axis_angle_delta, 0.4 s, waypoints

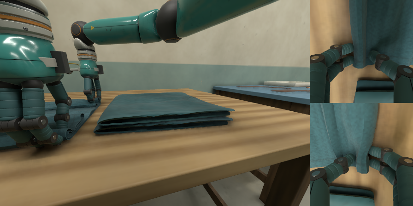R 628 -80 18, -5 1 -100, 94 -33 -5, 22, tips 0 -19 145, 12 20 147, -12 20 147. L 408 1 18, 5 -1 -100, 94 -34 5, 23, tips 0 21 146, 12 -20 147, -12 -19 147. Base. Head -34 15. Camera 165 -52 116, 80 -54 -26, -56 -83 0

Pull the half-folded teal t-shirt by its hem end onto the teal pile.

right position: -0.3 0.1 -0.1; rotation: -0.65 -0.74 -0.19 0.2; gripper: 0.5; thumb: 0.0 0.8 0.0; index: 0.0 -0.9 0.0; middle: 0.0 -0.9 0.0
left position: 0.4 -0.1 -0.2; rotation: 0.55 0.83 -0.09 0.2; gripper: 0.8; thumb: 0.0 -0.8 0.0; index: 0.0 0.9 0.0; middle: 0.0 0.7 0.0
base: 0.0 0.0 0.0
head: 0.1 0.0
